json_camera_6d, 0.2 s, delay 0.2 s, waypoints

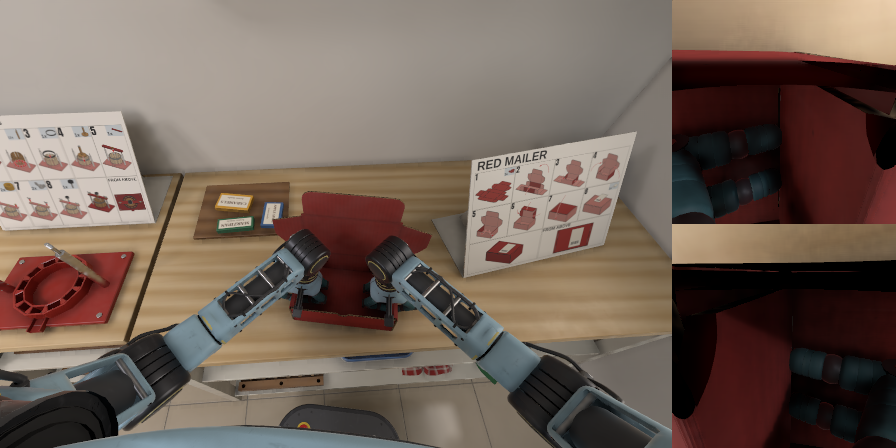R 131 196 723, 15 59 79, -98 0 18, 7, tips 19 -13 106, 19 10 103, -19 10 104, -19 -13 106. L -88 177 736, -16 56 81, -98 -18 -7, 6, tips 19 14 108, 19 -9 104, -19 -9 104, -19 14 108. Base. Head 6 54. Camera 690, 0 -59 -81
{"right": {"position": [0.131, 0.196, 0.723], "rotation": [-0.111, 0.805, -0.583, -0.983, -0.003, 0.183], "gripper": 0.007, "thumb": [0.019, -0.013, 0.106], "index": [0.019, 0.010, 0.103], "middle": [-0.019, 0.010, 0.104], "ring": [-0.019, -0.013, 0.106]}, "left": {"position": [-0.088, 0.177, 0.736], "rotation": [-0.105, 0.808, -0.580, -0.982, -0.175, -0.066], "gripper": 0.006, "thumb": [0.019, 0.014, 0.108], "index": [0.019, -0.009, 0.104], "middle": [-0.019, -0.009, 0.104], "ring": [-0.019, 0.014, 0.108]}, "base": [0.000, 0.000, 0.000], "head": [0.102, 0.940]}

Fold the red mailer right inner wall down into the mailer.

{"right": {"position": [0.135, 0.203, 0.732], "rotation": [-0.112, 0.800, -0.589, -0.979, 0.011, 0.201], "gripper": 0.000, "thumb": [0.019, -0.006, 0.101], "index": [0.019, 0.002, 0.098], "middle": [-0.019, 0.002, 0.099], "ring": [-0.019, -0.001, 0.097]}, "left": {"position": [-0.090, 0.182, 0.742], "rotation": [-0.105, 0.805, -0.583, -0.983, -0.175, -0.064], "gripper": 0.006, "thumb": [0.019, 0.011, 0.107], "index": [0.019, -0.009, 0.107], "middle": [-0.019, -0.010, 0.107], "ring": [-0.019, 0.011, 0.107]}, "base": [0.000, 0.000, 0.001], "head": [0.098, 0.937]}
